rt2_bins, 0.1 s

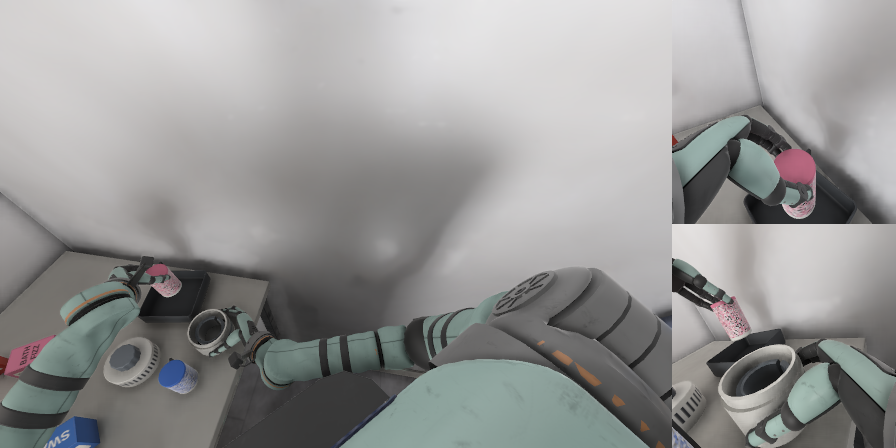R 409 62 827, 43 80 -42, 88 -47 0, 81, tips 12 -9 104, 17 86 105, 4 85 106. L 556 129 939, 39 -48 -79, -77 -63 0, 42, tips 14 -9 105, 17 -63 106, 3 -63 106. Base. Camera 83 -43 1461, 55 -38 -75, -54 -84 3

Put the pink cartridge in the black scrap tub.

0 128 128 128 128 128 128 43 128 128 128 128 128 128 128 128 128 128 128 120 128 128 128 170 128 128 128 128 128 128 128 128 128 128 128 128
